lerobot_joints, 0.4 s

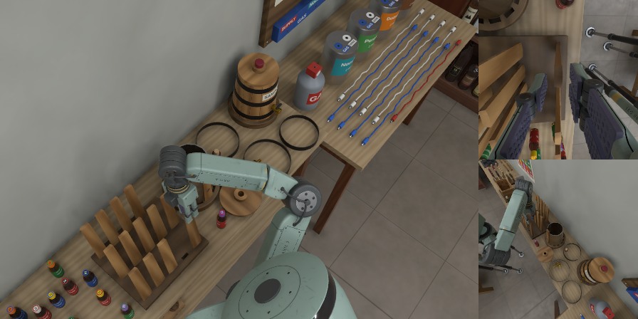R joints 52 123 -58 107 -42 112 132, 536 84 214, -13 -8 -99, -85 -50 15, 27. Torso joints 612. Base. Camera -23 193 1496, 46 -21 -86, -33 -94 6
{"j1.pos": 51.8, "j2.pos": 123.1, "j3.pos": -58.4, "j4.pos": 107.0, "j5.pos": -41.9, "j6.pos": 111.5, "j7.pos": 132.0, "grip.pos": 22, "t1.pos": 611.8, "forward.pos": 0.0, "left.pos": 0.0, "turn_left.pos": 0.0}

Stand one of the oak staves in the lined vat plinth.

{"j1.pos": 53.5, "j2.pos": 120.8, "j3.pos": -59.7, "j4.pos": 112.4, "j5.pos": -43.3, "j6.pos": 108.1, "j7.pos": 132.8, "grip.pos": 17, "t1.pos": 611.8, "forward.pos": 0.0, "left.pos": -0.2, "turn_left.pos": 0.0}
